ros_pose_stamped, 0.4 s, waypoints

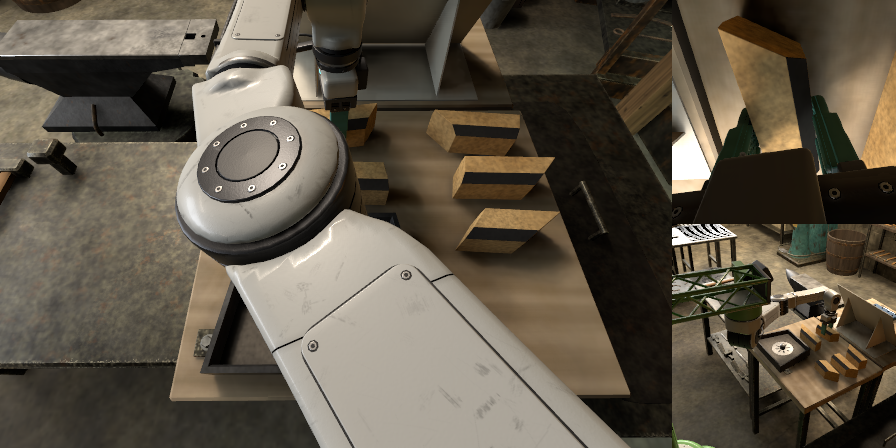R 932 248 904, 0 1 -100, -97 -25 0, 48. Base. Head 6 62. Camera 506 202 1322, 47 5 -88, 11 -99 0
pose: {position: {x: 0.9321, y: 0.2478, z: 0.9042}, orientation: {x: -0.790, y: 0.613, z: 0.004, w: 0.005}}
gripper: {position: 0.0479}
base: {forward: 0.0000, left: 0.0000, turn_left: 0.000}
head: {pan: 0.106, tilt: 1.084}

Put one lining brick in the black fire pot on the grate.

pose: {position: {x: 0.9323, y: 0.2479, z: 0.9201}, orientation: {x: -0.790, y: 0.613, z: 0.002, w: 0.007}}
gripper: {position: 0.0381}
head: {pan: 0.106, tilt: 1.082}
